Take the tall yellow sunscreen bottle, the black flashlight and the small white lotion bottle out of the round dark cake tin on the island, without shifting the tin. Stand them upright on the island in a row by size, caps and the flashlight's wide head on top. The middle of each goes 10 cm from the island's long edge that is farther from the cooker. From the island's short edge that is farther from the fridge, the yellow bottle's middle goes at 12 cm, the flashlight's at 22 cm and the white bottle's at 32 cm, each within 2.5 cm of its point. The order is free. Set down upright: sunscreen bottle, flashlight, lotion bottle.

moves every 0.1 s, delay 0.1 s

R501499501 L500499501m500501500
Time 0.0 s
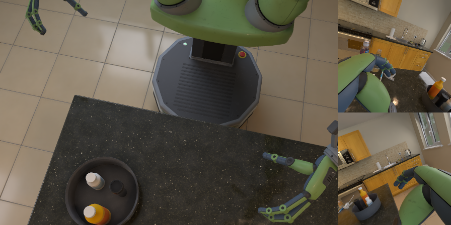C568 R412702401546549426428473437118t515472641i523610644m506610644e455608475 L549698285421561505516512598118t515527641i523390644m506390644e618625387

L496500502t500495502i500506500m500506500
L489502504t500489502i500512500m500512500
L474506507499499500500t500489501i500512500m500512500
L458510510499497501500t500492503i500512500m500512500
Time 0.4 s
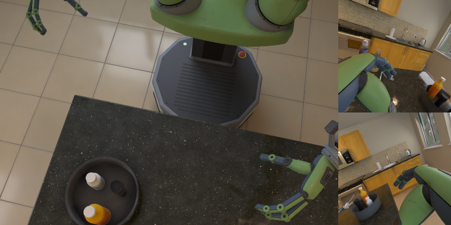C568 R412702401546549426427473436118t515472641i523610644m506610644e456607475 L546699285421561505516512598101t515517643i523401644m506401644e618625387

L447513512498495501500t500489501i500512500m500512500
L444514513498493501500t500488501i500501500m500501500
L446514514498492501500t500489501i500504500m500501500
L449514514498491501500t500503498i500505500m500505500e465496498
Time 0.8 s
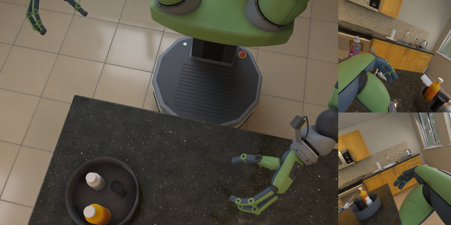C568 R412702401546549426427473437118t515472641i523610644m506610644e456607475 L531703287420560499510514598082t515506646i523409644m506408644e615625385

L452513513497491502500t500499497i500505500m500505500e451493502
L452513512497490502500t500501497i500503500m500505500e442492504
L449514511496488502500t500499499m500502500e434495507
L445516511496486502500t500497500e425498509
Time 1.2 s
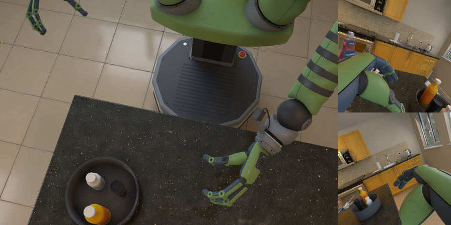C568 R412702401546549426427473437118t515472641i523610644m506610644e456607475 L512708291419558489498517598078t515508643i523415644m506415644e597623385

L449517510496487501500t500493502i500505500m500502500e416501516
R500499501 L458514508497490501500t500499500i500501500m500501500e410503525
L467511505497492501500t500499500i500499500m500499500e405508535
L471508504497494501500t500501500m500499500e401515542
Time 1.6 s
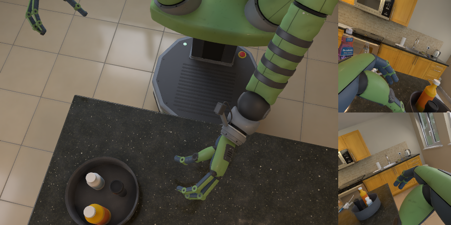C568 R412702401546549426427473437118t515472641i523610644m506610644e456607475 L497714292421557477486520597073t515504644i523416644m506416644e569624390

L472506504497495501500e399525548
L470506504498495501500e398537553
L467507504498495501500e399551555
L464510503498495501500e404565555
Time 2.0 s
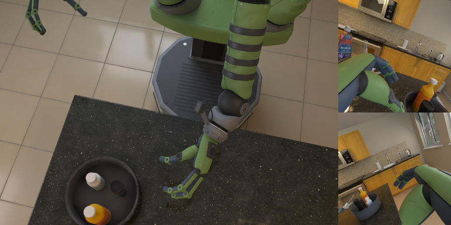C568 R412702401546549426427473437118t515472641i523610644m506610644e456608475 L489717292422556472482522596074t515504645i523415644m506415644e545630401

L462511502498496501500e414575551
L460514501498497501500e428579543
L460516499e445574532
L468515498499498501500e464558520
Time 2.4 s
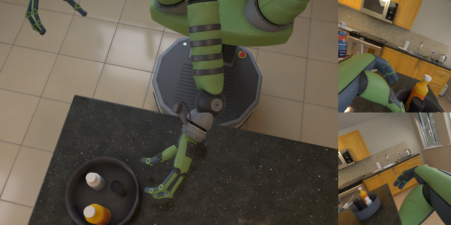C568 R412702401546549426427473437118t515472641i523610644m506610644e456608475 L476721292423555468478524595074t515504645i523415644m506415644e516651416

L478512497e479540510
L489507498
hold
hold
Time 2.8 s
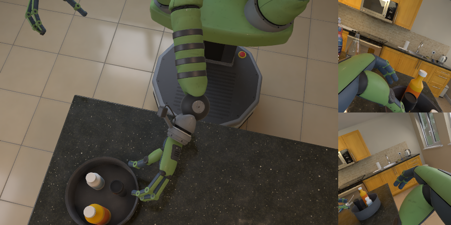C568 R412702401546549426427473437118t515472641i523610644m506610644e456608475 L469724291423554467476524594074t515504645i523415644m506415644e507667421

hold
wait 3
L503498501
hold
L503497501
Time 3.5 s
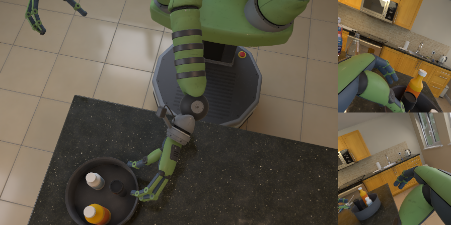C568 R412702401546549426427473437118t515472641i523610644m506610644e456608475 L469725291423554467476524594074t515504645i523415644m506415644e506667421

hold
hold
hold
L497502499
L492506497e495513499
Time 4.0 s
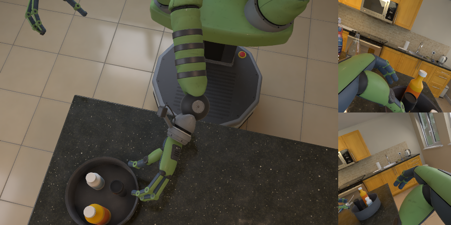C568 R412702401546549426427473437118t515472641i523610644m506610644e456608475 L469724291423554467476524594074t515504645i523415644m506415644e506667421

L483512494e491525498
L476516492e488536498
L474518493e488539498
L476517495e490535499
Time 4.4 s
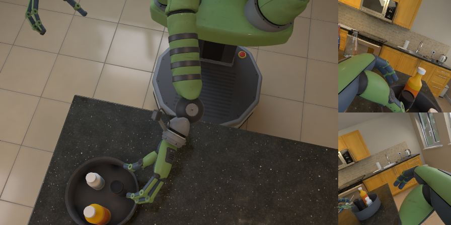C568 R412702401546549426427473437118t515472641i523610644m506610644e456607475 L463728288423554467476524594074t515504645i523415644m506415644e503676420

L482512497e493527499
L488507498e496518499
L494504499e498511499
Le499505499
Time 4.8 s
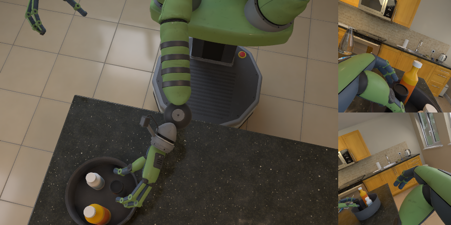C568 R412702401546549426427473437118t515472641i523610644m506610644e456607475 L457732287423554467476524594074t515504645i523415644m506415644e502682420

hold
hold
hold
hold
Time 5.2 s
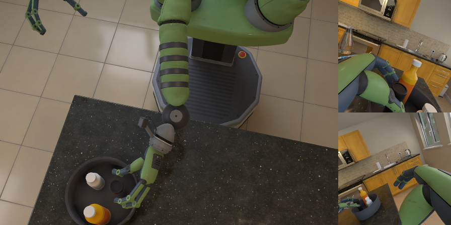C568 R412702401546549426427473437118t515472641i523610644m506610644e456607475 L456733287423554467476524594074t515504645i523415644m506415644e501684420

Lt500496500i500505500m500505500
hold
Lt500496501i500505500m500505500
Lt500495501i500505500m500505500
Lt500495501i500505500m500505500
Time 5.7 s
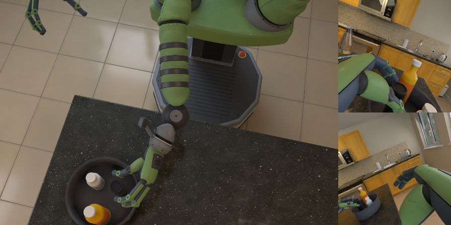C568 R412702401546549426427473437118t515472641i523610644m506610644e456607475 L456733287423554467476524594065t515500645i523420644m506420644e501684420

Li500505500m500505500
Lt500496500i500505500m500505500
Lt500496500i500505500m500505500
Lt500496500i500505500m500505500
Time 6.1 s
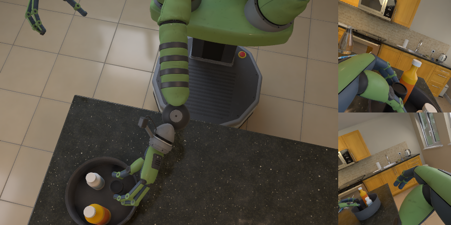C568 R412702401546549426427473437118t515472641i523610644m506610644e456607475 L457733287423554467476524594053t515494646i523427644m506427644e501684420

Lt499495501i500505500m500505500
Lt499495500i500505500m500505500
Lt499500500i500500499m500505500
Lt501500500i500502499m500501500
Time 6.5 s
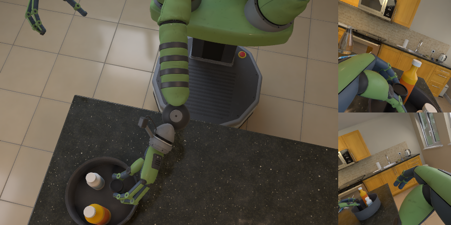C568 R412702401546549426427473437118t515472641i523610644m506610644e456607475 L457733287423554467476524594042t515489646i523432644m506433644e501684420

Lt501495501i499505499m500501499
Lt500489501i499508498m500502498
Lt500486502i499509498m500503499
Lt500488501m500504499
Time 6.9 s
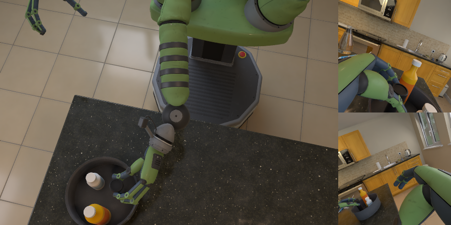C568 R412702401546549426427473437118t515472641i523610644m506610644e456607475 L456733287423554467476524594040t515488647i523432644m506434643e501684420

Li499510498
Lt501491500i499511497m500505498
hold
hold
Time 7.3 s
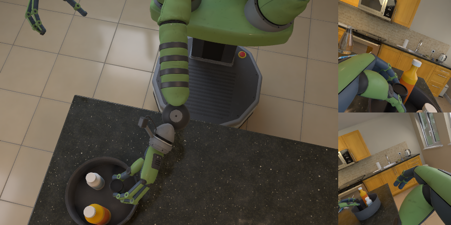C568 R412702401546549426427473437118t515472641i523610644m506610644e456607475 L456733287423554467476524594038t514486647i523432644m506434644e501684420

L501491501
L500481503
L499463508
L498450515500501500500
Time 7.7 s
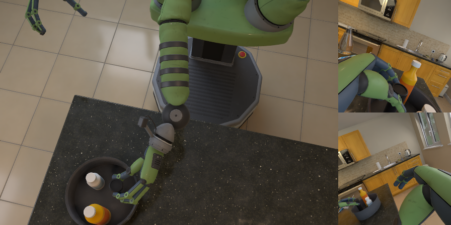C568 R412702401546549426427473437118t515472641i523610644m506610644e456607475 L456731287423554467476524594038t514487647i524432644m506434643e502682420

L498444524500505500500
L499447531500509500500
L501459538500515500500
L502470542500519500500
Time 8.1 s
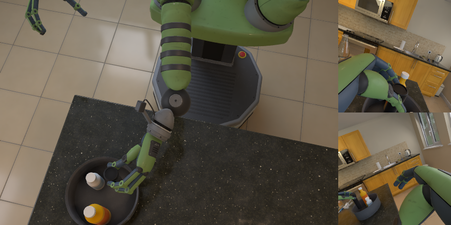C568 R412702401546549426427473436118t515472641i523610644m506610644e456607475 L455715293422554470480524595038t514487647i524432644m506434643e505668425

L504484545500522500500
L505495547500524500500
L507508547500525500500
L508519548501525500500
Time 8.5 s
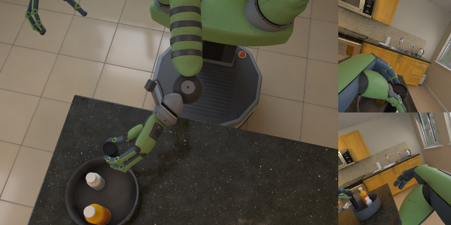C568 R412702401546549426427473436118t515472641i523610644m506610644e455607475 L455708308417554488502524597038t514487647i524432644m506434643e508659429

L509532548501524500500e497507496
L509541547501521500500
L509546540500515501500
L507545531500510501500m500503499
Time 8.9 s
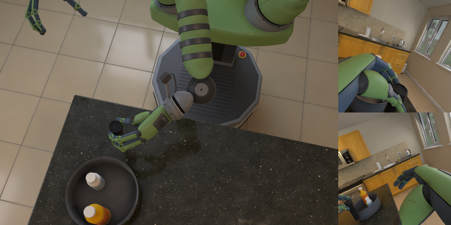C568 R412702401546549426427473436118t515472641i523610644m506610644e455607475 L457717325417555510527524593038t514487647i524432644m506434643e508659429

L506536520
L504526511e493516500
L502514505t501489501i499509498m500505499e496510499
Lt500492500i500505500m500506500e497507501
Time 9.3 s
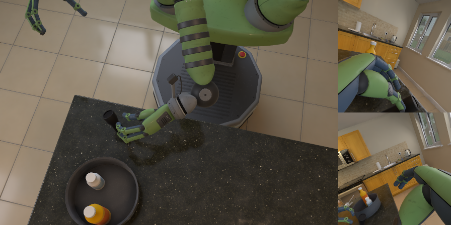C568 R412702401546549426427473437118t515472641i523610644m506610644e456607475 L458729333417554517534524591025t515479647i522441642m506437643e506665429

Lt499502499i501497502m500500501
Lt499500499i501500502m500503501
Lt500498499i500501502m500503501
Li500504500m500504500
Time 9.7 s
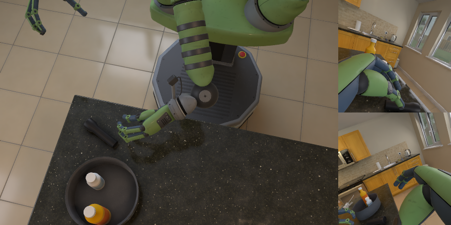C568 R412702401546549426427473437118t515472641i523610644m506610644e456607475 L458731334418554517535524591020t515476647i523442643m506440643e505666429

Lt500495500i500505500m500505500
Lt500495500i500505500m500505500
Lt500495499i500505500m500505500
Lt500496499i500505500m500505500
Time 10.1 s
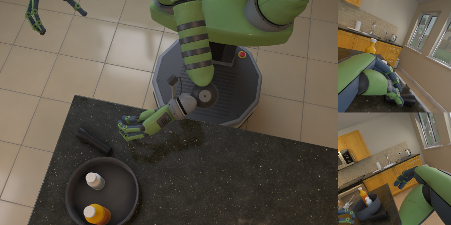C568 R412702401546549426427473437118t515472641i523610644m506610644e456607475 L458731334418554517535524591007t515470646i523448644m506447644e505666429

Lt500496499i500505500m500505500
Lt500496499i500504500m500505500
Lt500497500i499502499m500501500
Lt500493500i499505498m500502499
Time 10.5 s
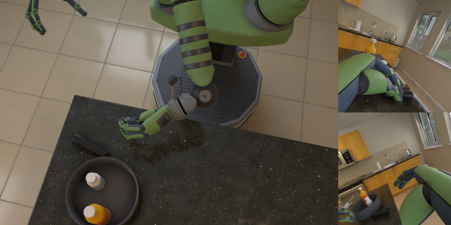C568 R412702401546549426427473437118t515472641i523610644m506610644e456607475 L458731333418554517535524591000t515464646i523453644m506453644e505666429

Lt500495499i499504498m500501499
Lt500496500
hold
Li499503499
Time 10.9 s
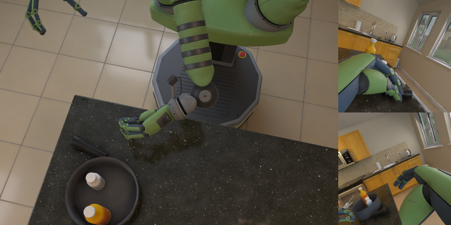C568 R412702401546549426427473437118t515472641i523610644m506610644e456607475 L458731333418554517535524591000t515463646i523454644m506453643e505666429

L497500500t500501500i500498500m500496500
L489501498t500518501i501483502m500485502
L478502496499500497500t501529500i501470501m500473501
L469503495497500492500t500535498i501468499m500472500
L466502495495499486500i499479498
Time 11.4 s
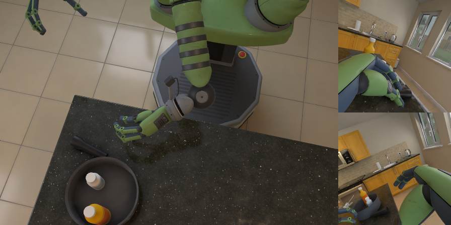C568 R412702401546549426427473437118t515472641i523610644m506610644e456607475 L455732333418554518535524591028t515480647i524436646m506437645e505667428

L469501496494499481500m500488499e496506516
L473499497493498479500
L477498498493498477500
L478498498492498477500
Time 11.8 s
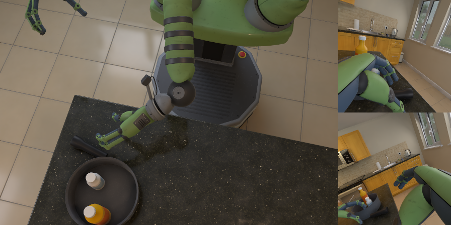C568 R412702401546549426427473437118t515472641i523610644m506610644e456608475 L444734330431572513539521590072t515503644i523415644m506415644e503669433

L480498498492499477500
L480498498492499477500e497506507
L480498499492499477500e495512504
L479499498492498477500
